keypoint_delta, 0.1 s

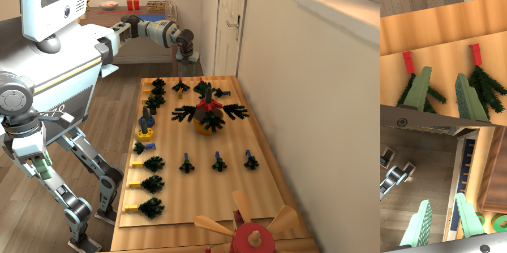R -348 453 425, 0 100 0, 41 0 -91, 34. L -2 606 1300, 10 95 29, 94 0 -34, 34. Base. Camera 700, 0 61 79, 100 0 0

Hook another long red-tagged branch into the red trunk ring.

R500500500 L472513512480500525474499493 B500500500
